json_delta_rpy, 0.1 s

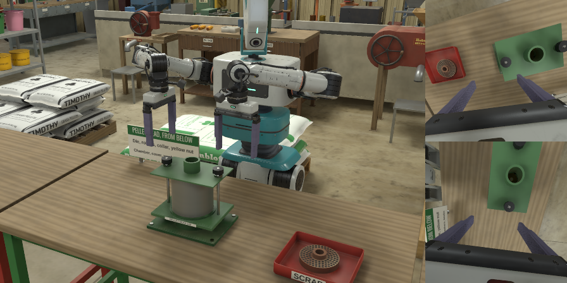R 527 -132 292, 1 0 -100, 100 3 1, 128. L 512 153 292, 0 -1 -100, -6 -100 1, 120. Base. Camera 1768 793 879, -80 -47 -37, -50 87 -1

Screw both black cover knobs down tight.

{"right": {"position": {"x": -13.0, "y": -15.9, "z": 6.6}}, "left": {"position": {"x": -14.3, "y": 14.9, "z": 7.4}, "grip": 1.00}}
